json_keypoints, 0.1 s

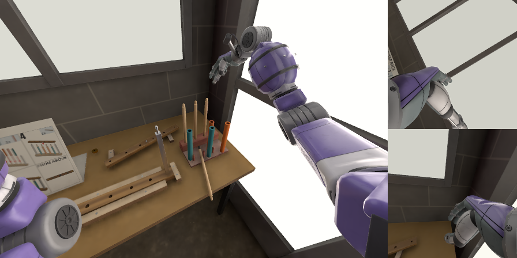R 662 -392 351, 25 35 -90, 91 -41 9, 33, tips 14 23 124, 24 71 126, 6 70 125, -10 40 66. L 563 156 589, 75 -65 9, -65 -76 0, 96, tips 15 12 123, 21 -106 124, 4 -106 125, -13 -107 122. Base. Head -27 40. Camera 164 -38 557, 68 -34 -65, -45 -89 0
{"right": {"points": [632.0, -434.2, 458.8, 638.1, -380.8, 348.4, 685.8, -402.5, 353.0], "thumb": [14.3, 22.9, 124.0], "index": [24.5, 70.6, 126.0], "middle": [6.2, 70.4, 125.2], "ring": [-10.3, 40.1, 66.0]}, "left": {"points": [472.6, 234.3, 578.2, 525.0, 112.2, 589.0, 600.9, 199.9, 589.2], "thumb": [15.0, 12.0, 123.1], "index": [21.1, -105.6, 124.2], "middle": [4.0, -106.2, 125.3], "ring": [-12.6, -106.9, 121.5]}, "base": [0.0, 0.0, 0.000], "head": [-0.467, 0.702]}

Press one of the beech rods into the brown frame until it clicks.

{"right": {"points": [607.0, -412.3, 454.5, 605.2, -364.3, 341.2, 657.4, -378.0, 347.6], "thumb": [15.2, 21.9, 124.5], "index": [24.5, 71.9, 126.0], "middle": [6.2, 70.8, 125.2], "ring": [-10.3, 40.1, 66.2]}, "left": {"points": [472.3, 233.9, 578.5, 524.8, 111.9, 589.3, 600.6, 199.7, 589.4]}, "base": [0.0, 0.3, 0.000]}
